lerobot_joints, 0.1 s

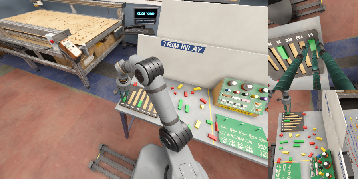R joints -31 -25 38 89 -15 62 10, 419 425 25, -1 1 -100, -48 87 2, 32. Torso joints 704. Base. Camera 12 196 680, 60 23 -77, 35 -94 0
{"j1.pos": -30.7, "j2.pos": -25.5, "j3.pos": 37.9, "j4.pos": 89.2, "j5.pos": -15.4, "j6.pos": 61.8, "j7.pos": 9.8, "grip.pos": 25, "t1.pos": 704.0, "forward.pos": 0.0, "left.pos": 0.0, "turn_left.pos": 0.0}

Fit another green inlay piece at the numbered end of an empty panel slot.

{"j1.pos": -30.8, "j2.pos": -25.4, "j3.pos": 37.7, "j4.pos": 89.1, "j5.pos": -15.5, "j6.pos": 62.2, "j7.pos": 9.6, "grip.pos": 33, "t1.pos": 704.0, "forward.pos": 0.0, "left.pos": -0.3, "turn_left.pos": 0.0}
